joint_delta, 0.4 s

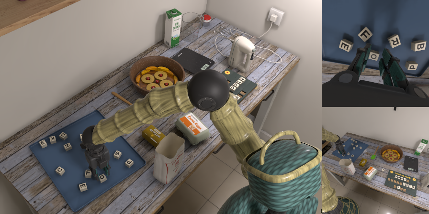R joints 151 -10 18 105 0 -45 44, 684 16 51, 0 0 -100, -39 -92 0, 33. Torso joints 481. Base. Camera 147 506 1217, 33 -59 -74, -85 -52 4

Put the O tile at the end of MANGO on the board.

R487495498504500518500500 B500500500
